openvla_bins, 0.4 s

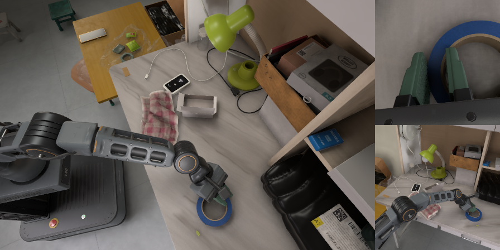R 109 217 635, 61 70 37, -61 72 -34, 21. Camera 692, -2 -46 -89

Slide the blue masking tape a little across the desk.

128 128 128 128 128 128 117
